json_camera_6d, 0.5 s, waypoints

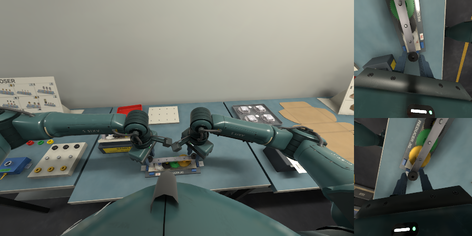R 70 156 492, 0 72 70, -69 -51 52, 32. L -113 164 481, 0 71 70, -37 65 -66, 32. Base. Camera 542, 0 -72 -70
{"right": {"position": [0.070, 0.156, 0.492], "rotation": [-0.728, 0.479, -0.490, -0.686, -0.508, 0.522], "gripper": 0.032}, "left": {"position": [-0.113, 0.164, 0.481], "rotation": [0.931, 0.256, -0.261, -0.366, 0.652, -0.664], "gripper": 0.032}, "base": [0.000, 0.000, 0.000]}

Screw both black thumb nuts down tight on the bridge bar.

{"right": {"position": [0.071, 0.156, 0.492], "rotation": [0.161, 0.690, -0.706, -0.987, 0.109, -0.119], "gripper": 0.032}, "left": {"position": [-0.112, 0.165, 0.480], "rotation": [0.658, 0.526, -0.538, -0.753, 0.461, -0.470], "gripper": 0.000}, "base": [0.000, 0.000, 0.000]}
